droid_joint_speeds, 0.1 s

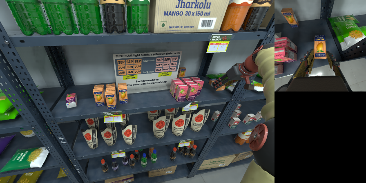R joints 46 -1 19 70 21 60 -41, 550 -422 72, 58 -17 -79, -20 -98 6, 45. Torso joints 34. Base. Head -10 32. Camera 63 171 398, 83 -15 -53, -17 -98 0

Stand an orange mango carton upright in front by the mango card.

[-0.17, -0.29, -0.01, 0.13, -0.14, -0.11, -0.31, 0.73, 0.000, 0.000, 0.000, 0.00, 0.00, 0.00]
